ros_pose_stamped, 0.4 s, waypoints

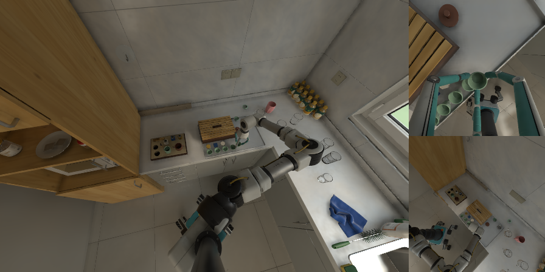R 213 -627 77, 0 0 -100, -94 34 0, 41, tips 0 -25 199, 24 14 199, -23 14 200. Base. Head -46 59. Camera 45 -62 1073, 36 -37 -86, -72 -70 0
pose: {position: {x: 0.2130, y: -0.6267, z: 0.0767}, orientation: {x: -0.573, y: 0.819, z: -0.001, w: 0.000}}
gripper: {position: 0.0407}
thumb: {thumb_x: 0.0000, thumb_y: -0.0252, thumb_z: 0.1990}
index: {index_x: 0.0241, index_y: 0.0143, index_z: 0.1993}
middle: {middle_x: -0.0231, middle_y: 0.0141, middle_z: 0.1995}
base: {forward: 0.0000, left: 0.0000, turn_left: 0.000}
head: {pan: -0.799, tilt: 1.026}

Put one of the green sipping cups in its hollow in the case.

pose: {position: {x: 0.3167, y: -0.5038, z: 0.0990}, orientation: {x: -0.566, y: 0.824, z: 0.002, w: -0.001}}
gripper: {position: 0.0261}
thumb: {thumb_x: 0.0000, thumb_y: -0.0149, thumb_z: 0.1964}
index: {index_x: 0.0112, index_y: 0.0060, index_z: 0.1956}
middle: {middle_x: -0.0100, middle_y: 0.0060, middle_z: 0.1958}
